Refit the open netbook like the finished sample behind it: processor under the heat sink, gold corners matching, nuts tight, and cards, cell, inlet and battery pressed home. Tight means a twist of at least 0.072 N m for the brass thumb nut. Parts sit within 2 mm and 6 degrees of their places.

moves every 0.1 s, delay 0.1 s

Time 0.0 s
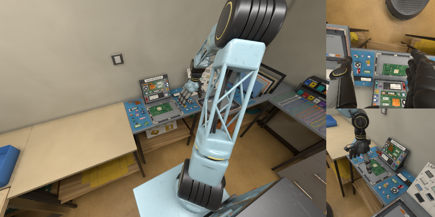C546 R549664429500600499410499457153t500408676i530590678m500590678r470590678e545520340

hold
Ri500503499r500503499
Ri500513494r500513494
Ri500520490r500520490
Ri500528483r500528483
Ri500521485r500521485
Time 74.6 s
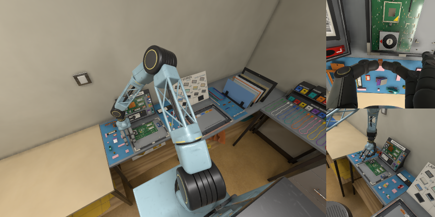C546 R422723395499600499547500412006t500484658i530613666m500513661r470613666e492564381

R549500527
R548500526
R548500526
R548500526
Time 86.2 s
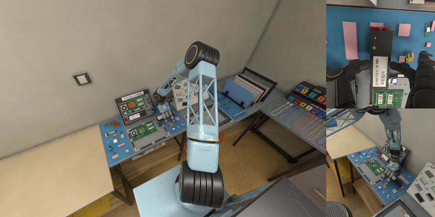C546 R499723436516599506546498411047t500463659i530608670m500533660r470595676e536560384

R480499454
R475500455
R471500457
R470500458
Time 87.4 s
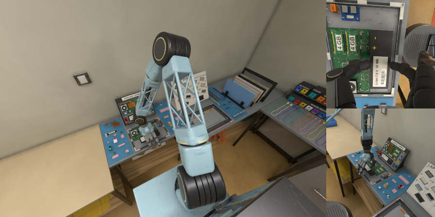C546 R467724383517598506546497411047t500463659i530608670m500533660r470595676e501549373

R498508497
hold
hold
hold
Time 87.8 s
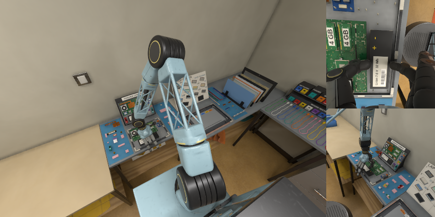C546 R466727381517598505546497411047t500463659i530608670m500533660r470595676e498552374

R501502501499500500500
R501504502
R501505502499500500500
R501504501
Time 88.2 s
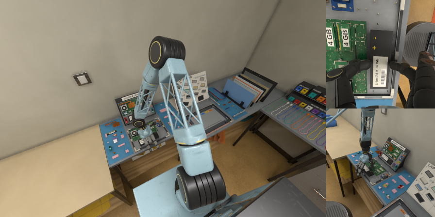C546 R466728381517599504546496411047t500463659i530608670m500533660r470595676e498553375

hold
hold
hold
R500500499t500509496i500501499m500486494r500503499
R500501500t500513495m500479491
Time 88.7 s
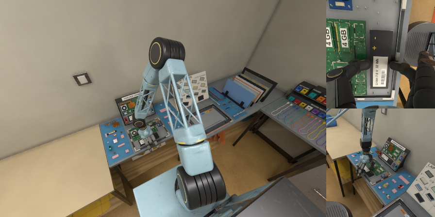C546 R466730382517599504546496411047t500463659i530608670m500533660r470595676e498554376

R500503500t500514494m500478490r500501500
R500505500i500497502r500498501
R500507500i500495503
R500509500
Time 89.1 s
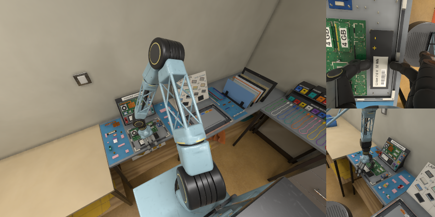C546 R466730382517599504546496411047t500464658i530608670m500533660r470597675e498554376

R500509499
R500508499i500497501r500499501
hold
Ri500497502
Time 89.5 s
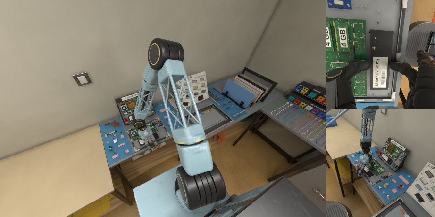C546 R466731382517599504546496411047t500463657i530602673m500534659r470595676e497555377

Rt500511497i500497501m500483495
R500502499t500504499i500499500m500494499
R500497499t500500501i500502499m500500501
R500496499t500499501i500503499r500501500
R500496500t500499502m500502502
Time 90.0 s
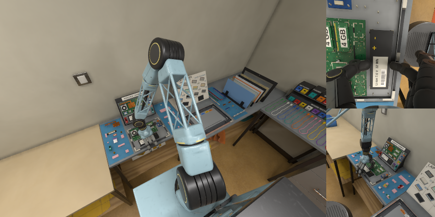C546 R466730382517599504546496411047t500463658i530602673m500533660r470595677e498554376

R500498500
Ri500507496m500502502r500509495
R500499500i500513491r500514492
R501498500i500517488m500501501r500516490
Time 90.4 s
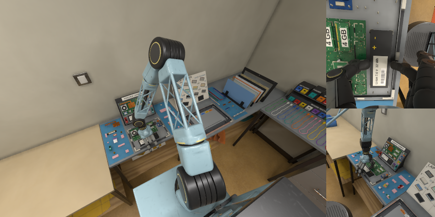C546 R466729382517599504546496411050t500462660i530606671m500535662r470600674e498554376

R501497500i500512491r500515490
R500495500i500510492r500514489
R500494500i500506495r500511491
R500495500t500499500r500507494
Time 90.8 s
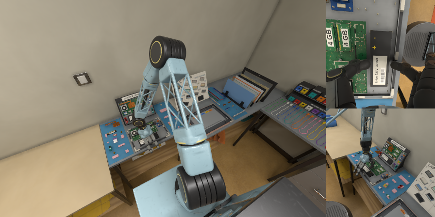C546 R466728382517599504546496411051t500462660i530621660m500536663r470619662e499552375

Ri500502498r500504497
hold
R499500500
Ri500503497
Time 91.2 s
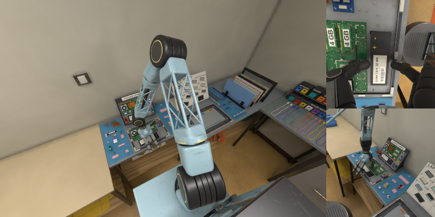C546 R466727382517599504546496411052t500461660i530622659m500536663r470625657e500552374

R499499500t500502498i500503497m500498498
R498494500t500506498m500495498
R495488501500502500500t500509498m500492498
R485489502500507501500t500511499m500490499
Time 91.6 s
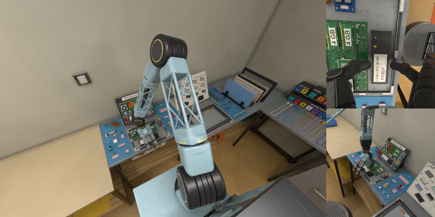C546 R465725382517599504546496411046t500464659i530621660m500533661r470624657e500551374

R473493503501512502500m500489499
R461497505501516502500t500507500m500489500
R453499505501519502500t500506500m500495500
R450500507501522503500t500507500m500495500e480514504
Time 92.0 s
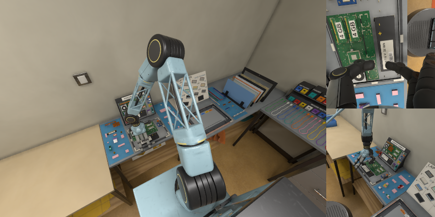C546 R452722384515599502527498404023t500474658i530621660m500521660r470624657e497551373

R448500507502523504500t500503497i500502498m500490495r500499501e478514503
R448500507502522504500t500498500i500504497m500499500r500500499
R447500506502522503500t500500501m500500501
R446500506502522503500t500500501m500500501
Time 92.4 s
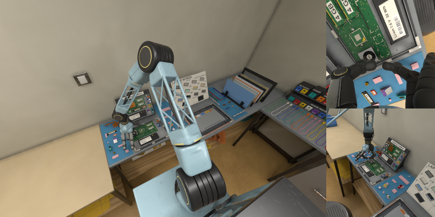C546 R429722387511599500493500400015t500477657i530622659m500515659r470623659e487557374

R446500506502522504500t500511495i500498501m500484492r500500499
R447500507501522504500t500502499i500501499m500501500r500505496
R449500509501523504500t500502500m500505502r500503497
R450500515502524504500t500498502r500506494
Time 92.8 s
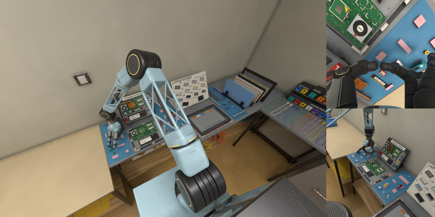C546 R405723390507600498459501409005t500482656i530623658m500510657r470620662e475564373

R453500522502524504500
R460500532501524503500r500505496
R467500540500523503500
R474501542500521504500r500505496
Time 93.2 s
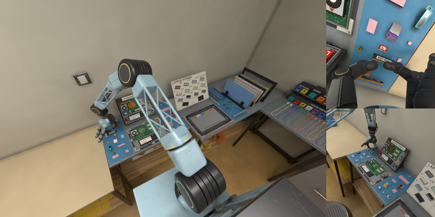C546 R386723401503600498429501430013t500481658i530625657m500517660r470620661e464572372

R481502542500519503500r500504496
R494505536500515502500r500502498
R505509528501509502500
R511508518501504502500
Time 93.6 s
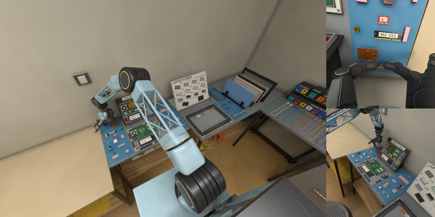C546 R380725417499600497413498451013t500481658i530625657m500517660r470624657e462583376

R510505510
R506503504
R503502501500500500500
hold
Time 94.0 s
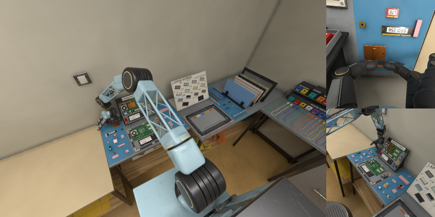C546 R383727421497600498412497452013t500481658i530625657m500517660r470625657e464585378

hold
R503501501
R506503503
R508504504
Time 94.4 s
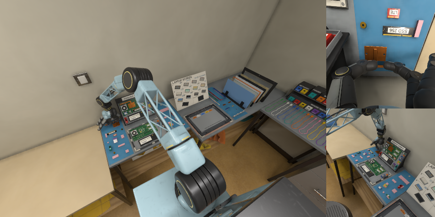C546 R384727422498600498412497453013t500481658i530625657m500517660r470625657e464585379

R508504504500501500500
R504504502
R501505500
hold
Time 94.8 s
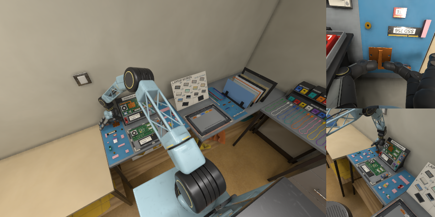C546 R386729423498600498412497453013t500481658i530625657m500517660r470625657e465586380

hold
hold
hold
Rt500502500m500499500
Rt500505500m500495500
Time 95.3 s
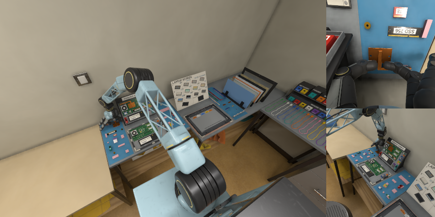C546 R386730423498600498412497453013t500481658i530625657m500517660r470625657e465586380

hold
Rt500504500m500495500
Rt500499500m500495500
Rm500499500
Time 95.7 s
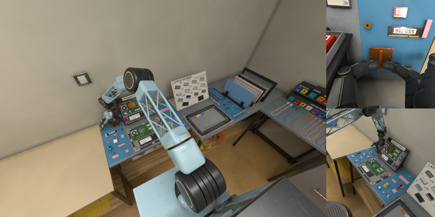C546 R386730423498600498412497453004t500485658i530625657m500512660r470625657e465586380

Rt500501499i500499501m500498498r500499501
Rt500504498i500493506m500495497r500494505
Rt500506497m500493496r500493506
Rt500505498i500492506r500492506
